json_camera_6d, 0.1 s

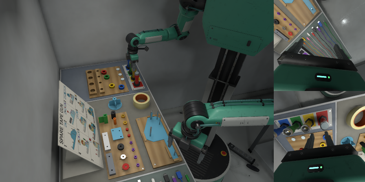R -27 -162 1383, -1 75 66, 27 63 -73, 38. L 182 232 763, -1 75 66, 82 38 -42, 110. Base. Camera 929, 1 -75 -66
{"right": {"position": [-0.027, -0.162, 1.383], "rotation": [0.963, -0.171, 0.206, 0.268, 0.634, -0.725], "gripper": 0.038}, "left": {"position": [0.182, 0.232, 0.763], "rotation": [0.565, -0.540, 0.623, 0.825, 0.375, -0.422], "gripper": 0.110}, "base": [0.000, 0.000, 0.000]}

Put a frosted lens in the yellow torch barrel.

{"right": {"position": [-0.062, -0.149, 1.418], "rotation": [0.964, -0.171, 0.206, 0.267, 0.634, -0.725], "gripper": 0.038}, "left": {"position": [0.180, 0.232, 0.764], "rotation": [0.565, -0.541, 0.623, 0.825, 0.374, -0.424], "gripper": 0.110}, "base": [0.000, 0.000, 0.000]}
